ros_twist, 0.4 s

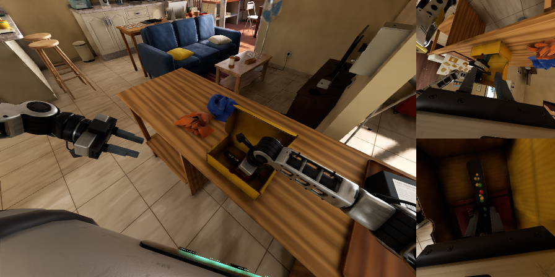R 431 -58 835, 28 14 -95, 86 -47 19, 20. L 302 281 1021, 22 -80 -55, 97 26 0, 40. Base. Head 14 50. Camera 115 18 1348, 63 15 -76, 24 -97 0

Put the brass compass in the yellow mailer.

right_twist: {linear: {x: -0.002, y: 0.000, z: 0.009}, angular: {x: 0.00, y: 0.00, z: 0.00}}
right_gripper: {position: 0.031}
left_twist: {linear: {x: 0.000, y: 0.000, z: 0.000}, angular: {x: 0.00, y: 0.00, z: 0.00}}
left_gripper: {position: 0.040}
cmd_vel: {linear: {x: 0.000, y: 0.000}, angular: {z: 0.000}}
head: {pan: 0.00, tilt: 0.00}
